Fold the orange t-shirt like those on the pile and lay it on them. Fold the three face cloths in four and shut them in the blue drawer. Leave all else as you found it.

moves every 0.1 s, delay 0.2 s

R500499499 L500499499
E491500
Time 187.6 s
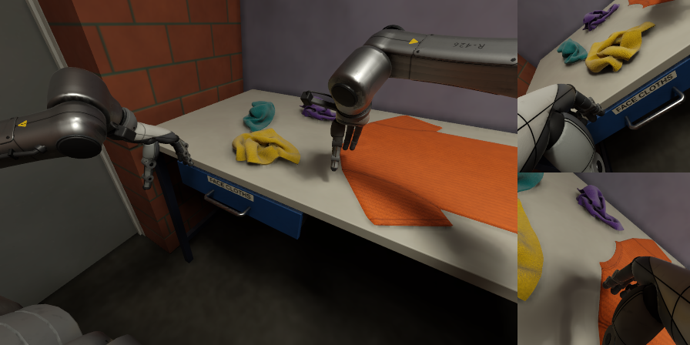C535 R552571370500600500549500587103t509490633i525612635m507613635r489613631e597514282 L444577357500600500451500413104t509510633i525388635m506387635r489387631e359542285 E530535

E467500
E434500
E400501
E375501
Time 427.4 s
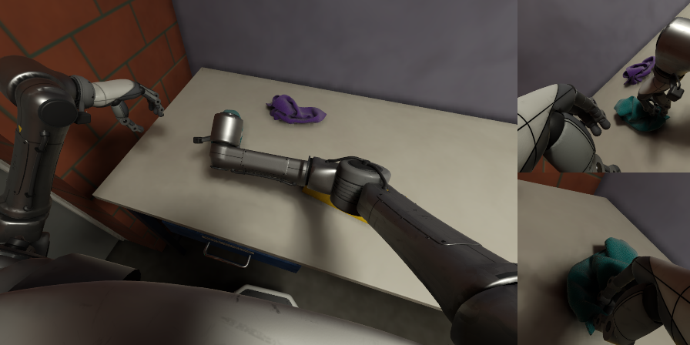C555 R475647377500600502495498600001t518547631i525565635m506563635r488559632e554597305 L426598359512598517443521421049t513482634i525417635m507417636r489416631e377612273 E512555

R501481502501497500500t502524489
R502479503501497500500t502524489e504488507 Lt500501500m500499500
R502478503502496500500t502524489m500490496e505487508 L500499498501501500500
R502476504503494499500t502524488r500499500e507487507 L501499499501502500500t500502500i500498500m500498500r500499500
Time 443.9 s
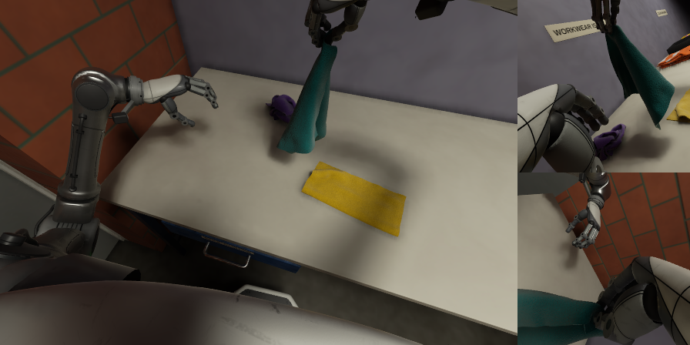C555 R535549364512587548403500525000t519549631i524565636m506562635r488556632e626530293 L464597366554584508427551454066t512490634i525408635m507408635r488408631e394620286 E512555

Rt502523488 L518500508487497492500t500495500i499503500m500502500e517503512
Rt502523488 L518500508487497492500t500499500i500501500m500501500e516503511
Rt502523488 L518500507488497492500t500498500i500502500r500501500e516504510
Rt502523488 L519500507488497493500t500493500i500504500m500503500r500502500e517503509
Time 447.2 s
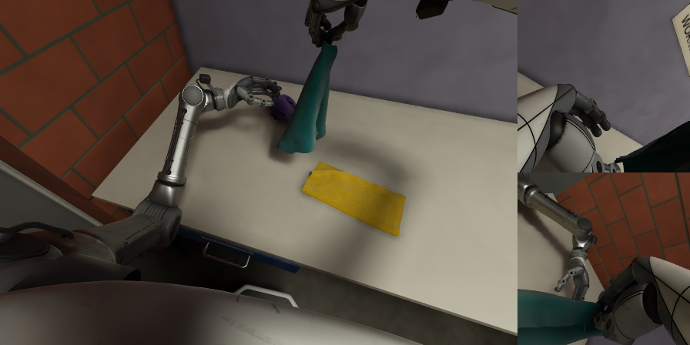C555 R535549364512587548403500525000t519549631i524565636m506562635r488556632e626530292 L511598384594510468468499405045t514480634i525419636m507418635r489418631e435629297 E512555

Rt502523488 L513501492500492498500t500501500r500498500e498507487
Rt502523488 L514502491500491498500t500501500i500499500m500499500e499507486
Rt502523488 L513501492500490498500t500501500i500499500m500499500e501507486
Rt502523488 L513501493500490498500t500501500e505508486
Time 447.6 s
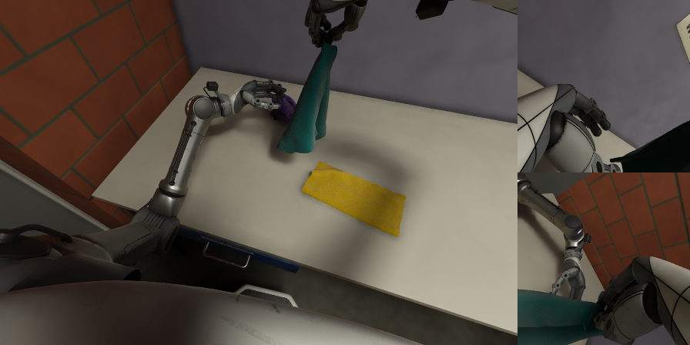C555 R535549364512587548403500525000t519549631i524565636m506562635r488556632e626530293 L516599382597508479479499402047t513481634i525418636m507417635r489416631e433632291 E512555

Rt502523488 L513501493500492498500e508506489
Rt502523488 L514500494500495499500e507503495
Rt502523488 L513500496e504500501
Rt502523488 L513500497e503499504
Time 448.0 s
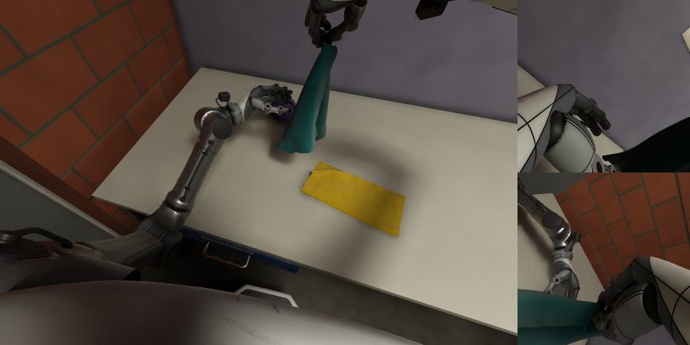C555 R535549364512587548403500525000t519549631i524565636m506562635r488556632e626530293 L522600380599506490490500400049t513482634i525417636m507417635r489416631e435635286 E512555

Rt502523488 L513500497e503498504
Rt502523488 L512500497e503498505
Rt502523488 L512500498e502498505
Rt502523488 L512500498e503497506
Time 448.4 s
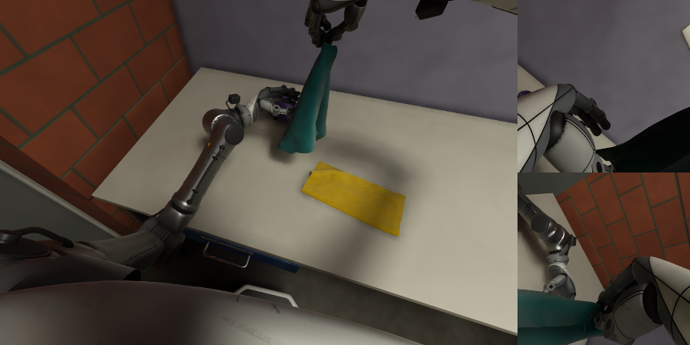C555 R535549364512587548403500525000t519549631i524565636m506562635r488556632e626530293 L528600379599506491491500400049t513482634i525417636m507417635r489416631e437634287 E512555

Rt502523488 L511499499e503497506
Rt502523488 L509499499e501497506
Rt502523488 L506499499e499497506
Rt502523488 L502499499
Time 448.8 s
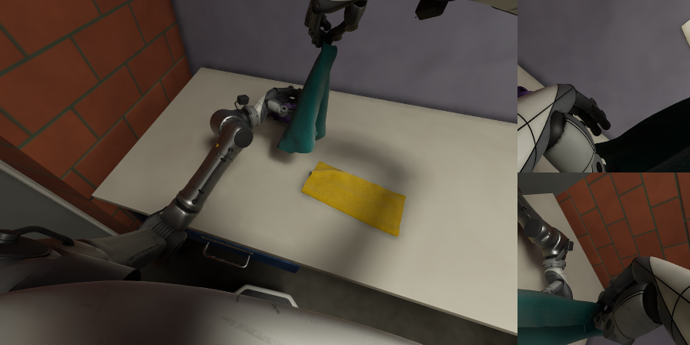C555 R535549364512587548403500525000t519549631i524565636m506562635r488556632e626530293 L533600379599506491491500400049t513482634i525417636m507417635r489416631e437634289 E512555

Rt502523488
Rt502523488
Rt502523488
Rt502523488
Rt502523488
Rt502523488 L499499499
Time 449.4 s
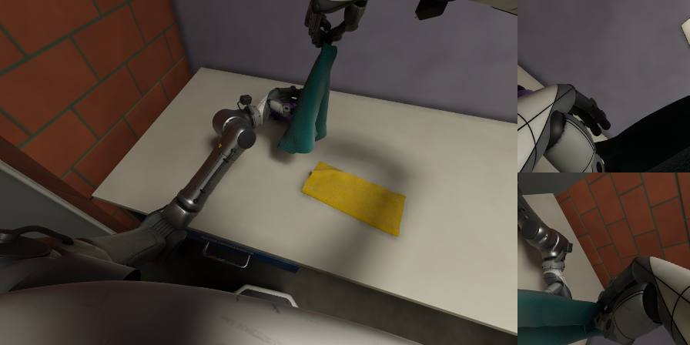C555 R535549364512587548403499525000t519549631i524565636m506562635r488556632e626530293 L533600379599506491491500400049t513482634i525417636m507417635r489416631e437633289 E512555

Rt502523488
Rt502523488
Rt502523488 L499499499
Rt502523488
Rt502523488
Rt502523488
Rt502523488 Lt500499500i500501500r500503500
Rt502523488 Lt500493499i500504499m500502499
Rt502523488 Lt500499500i500502500m500502500r500501500
Rt502523488 Lt500496500i500503500r500501500
Rt502523488 Lt500489498i499507499m500504499r500503500
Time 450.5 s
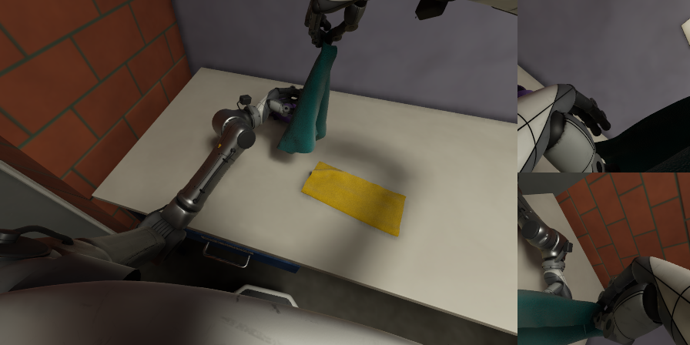C555 R535549364512587548403499525000t519549631i524565636m506562635r488556632e626530293 L533600379599506491491500400043t514478634i525419635m507418635r489418631e437633289 E512555

Rt502523488 Lt500499500i500502500m500502500
Rt502523488 Lt500499500i500501500
Rt502523488 Lt500491499i500506499m500503500
Rt502523488 Lt500502501i500501500m500501500r500501500
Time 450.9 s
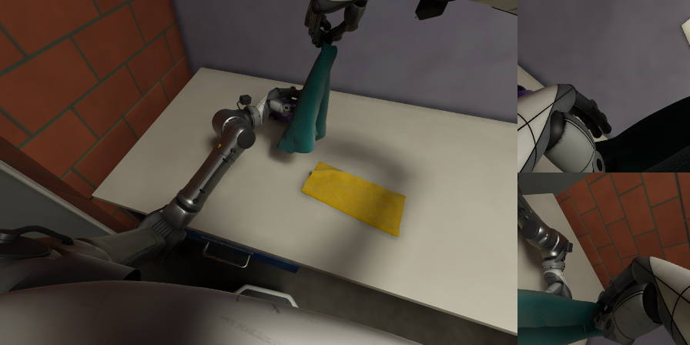C555 R535549364512587548403499525000t519549631i524565636m506562635r488556632e626530293 L533600379599506491491500400037t515474633i525423635m507420635r489422631e437633289 E512555

Rt502523488 Lt500500501i500501500m500504500r500504500
Rt502523488 Lt499499500i500500501m500501500
Rt502523488 Lt501486497i500507499m500504499
Rt502523488 Lt500501500i501500500m500502500
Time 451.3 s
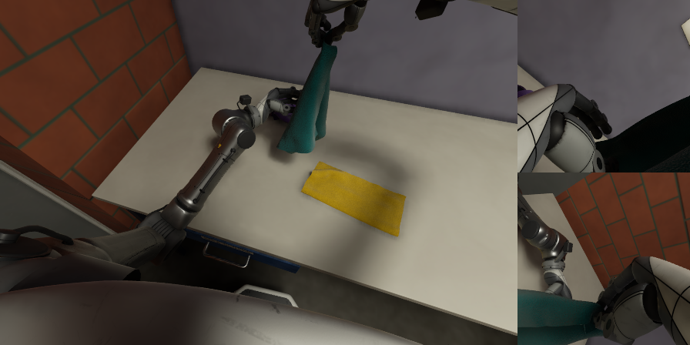C555 R535549364512587548403499525000t519549631i524565636m506562635r488556632e626530293 L533600379599506491491500400031t515472634i524426635m507424635r489425631e437633289 E512555

Rt502523488 Li500498500
Rt502523488 Lt499505502i500499501m500501501r500503500
Rt502523488 Lt500501500i500499500m500499500
Rt502523488 Lt501491498i500504499m500502499
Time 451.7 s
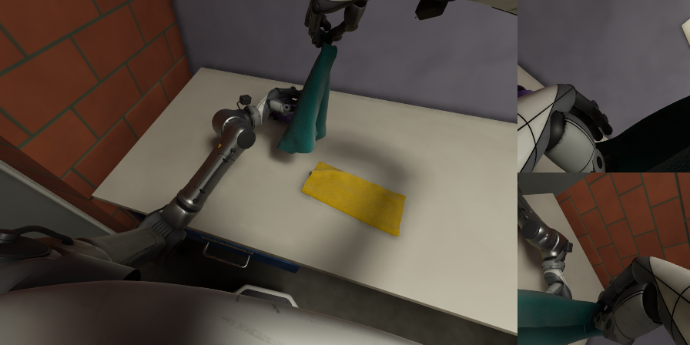C555 R535549364512587548403499525000t519549631i524565636m506562635r488556632e626530293 L533600379599506491491500400028t515471634i525427635m507426635r489427631e437633289 E512555

Rt502523488 Lt500499500i500501500m500501500
Rt502523488 Lt500498501i500503501m500504501r500503500
Rt502523488 Li500502501
Rt502523488 Li500503500m500504500
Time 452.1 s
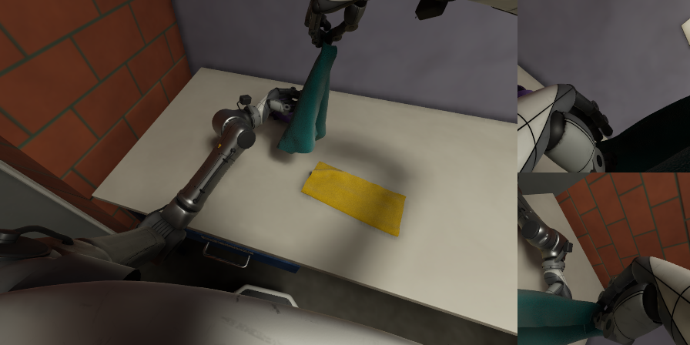C555 R535549364512587548403499525000t519549631i524565636m506562635r488556632e626530293 L533600379599506491491500400024t516468634i525429635m507427635r489429631e437633289 E512555

Rt502523488 Lt501493498i500505499
Rt502523488 Lt500499500i500502500
Rt502523488 Lt500498500i500503500m500504500r500503500
Rt502523488 Lt500492498i499505499m500503499
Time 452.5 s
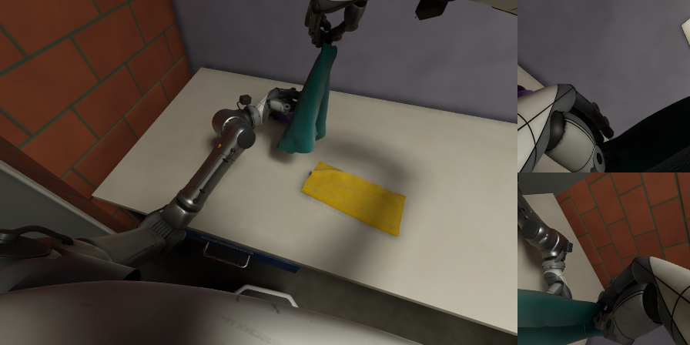C555 R535549364512587548403499525000t519549631i524565636m506562635r488556632e626530293 L533600379599506491491500400015t516464633i525434635m507431635r489431631e437633289 E512555

Rt502523488 Lt500501500i500501500m500501500r500500501
Rt502523488 Lt500499500i500501500m500501500r500502500
Rt502523488 Lt500493498i500504499m500503499r500506500
Rt502523488 Lt500502501i500499500m500501500r500501500
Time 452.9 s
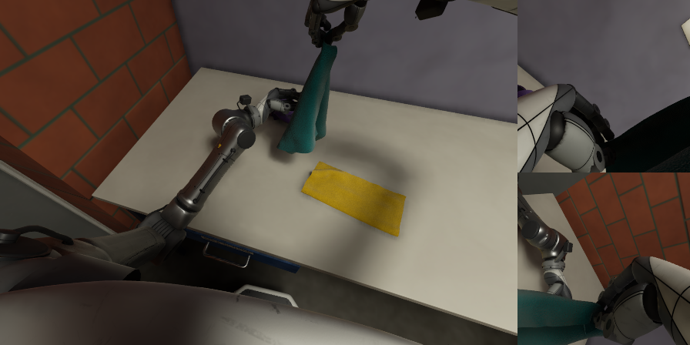C555 R535549364512587548403499525000t519549631i524565636m506562635r488556632e626530293 L533600379599506491491500400011t516463634i525436635m507434635r489434631e437633289 E512555

Rt502523488 Lt499503501r500499500
Rt502523488 Lt499503502i500500501m500502501r500501500
Rt502523488 Lt500496499i500503500m500501500r500505500
Rt502523488 Lt502481494i499510497m500505498
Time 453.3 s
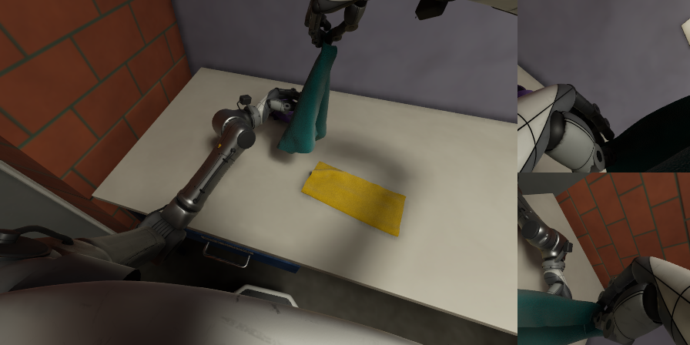C555 R535549364512587548403499525000t519549631i524565636m506562635r488556632e626530293 L533600379599506491491500400011t516463634i525436635m507435635r489435631e437633289 E512555

Rt502523488 Lt500499500i500501500m500502500r500501500
Rt502523488 Lt500495498i500503499m500502499r500502500
Rt502523488 Lt501487495i499508497m500503499r500503500
Rt502523488 Lt502476489i498514494m499507497
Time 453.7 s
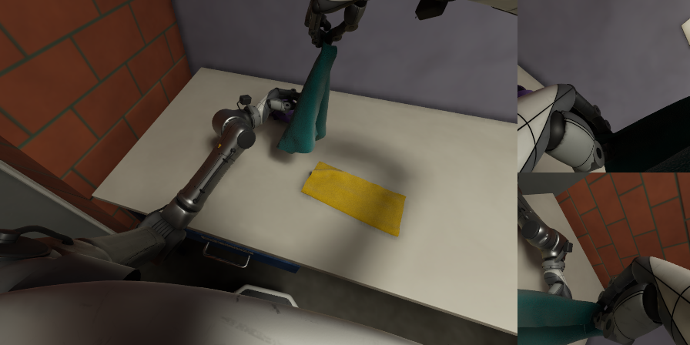C555 R535549364512587548403499525000t519549631i524565636m506562635r488556632e626530293 L533600379599506491491500400001t517457633i525439635m507439635r489439631e437633289 E512555

Rt502523488 Lt503474487i497516493m499507497
Rt502523488 Lt503474487
Rt502523488 Lt503474487m500506497r500501500
Rt502523488 Lt503474487i498517493
Rt502523488 Lt503474487m500507497
Rt502523488 Lt503474487r500501500
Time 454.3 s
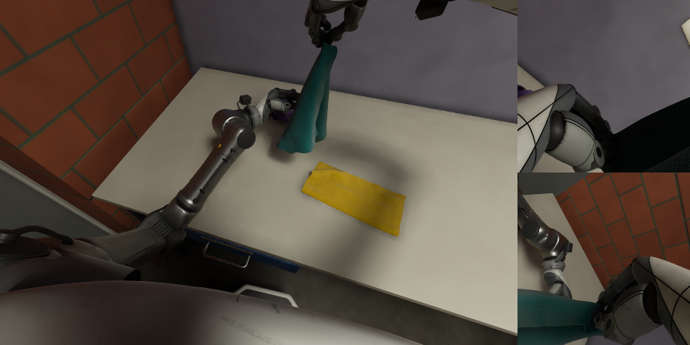C555 R535549364512587548403499525000t519549631i524565636m506562635r488556632e626530293 L533600379599506491491500400000t518453632i524440635m506441634r489443631e437633289 E512555

Rt502523488 Lt503474487
Rt502523488 Lt503474487
Rt502523488 Lt503474487
Rt502523488 Lt503474487i496517493m500508497
Rt502523488 Lt503474487r500501500
Rt502523488 Lt503474487
Rt502523488 L497498499501500501500t503473486i495518492
Rt502523488 L493496500502501504500t503473486
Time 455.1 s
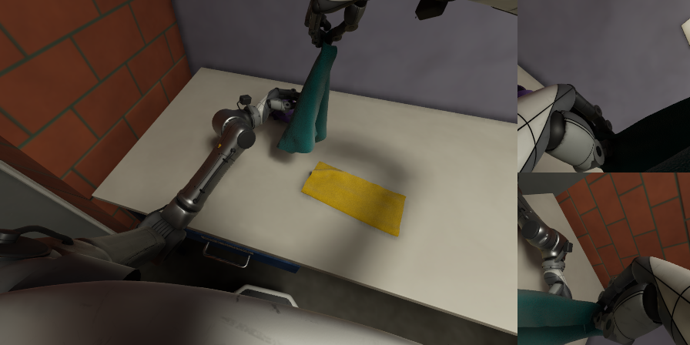C555 R535549364512587548403499525000t519549631i524565636m506562635r488556632e626530293 L533600379599506491491500400000t518453632i526441635m507441634r489445631e437633289 E512555

R499498499t502523488 L488494501502502507500t503473486
R498498499t502523488 L483491502503502510500t503473486
R497498499t502523488 L479490502504502511500t503473486
R497498499t502523488 L478490502504503512500t503473486
